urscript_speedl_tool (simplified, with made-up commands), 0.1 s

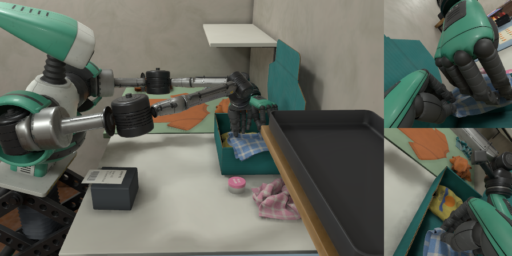R 145 489 1103, 6 100 0, 8 -1 100, 0, tips 13 37 125, 21 51 126, 4 52 127, -12 46 121, -28 49 109. L 243 491 1107, 15 87 -47, -37 49 79, 0, tips 16 -37 125, 22 -51 126, 1 -51 126, -13 -47 122, -27 -49 109. Base. Camera 1418, 0 40 92, 100 0 0

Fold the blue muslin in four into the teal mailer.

right: speedl(in_tool([0.010, 0.062, 0.064, -0.02, -0.04, 0.04]), a=5)
right: rq_move(255)
right: set_thumb([0.000, 0.000, 0.000])
right: set_index([0.000, 0.000, 0.000])
right: set_middle([0.000, 0.000, 0.000])
right: set_ring([0.000, 0.000, 0.000])
right: set_little([0.000, 0.000, 0.000])
left: speedl(in_tool([-0.023, 0.084, 0.029, -0.06, 0.00, 0.00]), a=5)
left: rq_move(255)
left: set_thumb([0.000, 0.000, 0.000])
left: set_index([0.000, 0.000, 0.000])
left: set_middle([0.000, 0.000, 0.000])
left: set_ring([0.000, 0.000, 0.000])
left: set_little([0.000, 0.000, 0.000])
set_base([0.000, 0.000, 0.00])
